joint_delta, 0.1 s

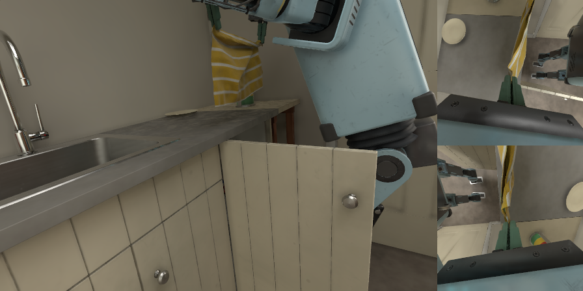R joints 137 35 -76 126 117 -98 -7, 317 -111 1210, 17 4 -99, 96 20 17, 3. L joints 126 60 -64 127 121 -88 -21, 338 178 1238, 16 -43 -89, -97 8 -21, 2. Torso joints 467. Base. Camera -97 839 1064, 57 -78 -26, -82 -56 -12

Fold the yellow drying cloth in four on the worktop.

R512495485503504507589497 L497502498502505502501502 B500500500
